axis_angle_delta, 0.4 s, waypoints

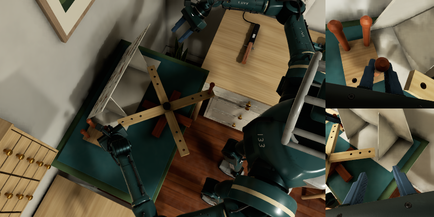R 569 -279 217, 43 61 -67, 82 -57 0, 51. L 648 205 80, 64 -26 -72, -40 -92 -2, 19. Base. Camera 272 360 1117, 19 -32 -93, -87 -48 -2

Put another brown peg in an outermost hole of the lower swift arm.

right position: 0.0 0.0 0.1; rotation: -0.64 0.61 -0.46 0.6
left position: 0.0 0.0 0.6; rotation: -0.75 0.63 0.21 0.4; gripper: 0.0
base: 0.0 0.0 0.0
